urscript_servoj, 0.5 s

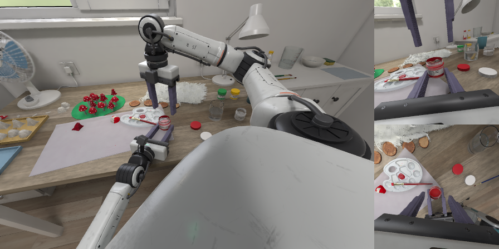R joints 85 68 -67 100 -88 109 -62, 433 -386 149, -1 0 -100, -100 -7 1, 76. L joints 39 -16 -70 65 -139 14 -11, 436 -379 49, 31 -93 -17, -95 -32 0, 51. Torso joints 241. Camera 116 -69 466, 40 -61 -68, -83 -55 0
servoj([1.4786, 1.1822, -1.1614, 1.7532, -1.5435, 1.9034, -1.0759]) # right
rq_move(103) # right
servoj([0.6754, -0.2730, -1.2135, 1.1391, -2.4219, 0.2370, -0.1877]) # left
rq_move(154) # left
set_torso([0.241])

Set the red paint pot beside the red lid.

servoj([1.4782, 1.1685, -1.1604, 1.7500, -1.5464, 1.8990, -1.0343]) # right
servoj([0.6757, -0.2728, -1.2146, 1.1389, -2.4206, 0.2349, -0.1882]) # left
rq_move(173) # left
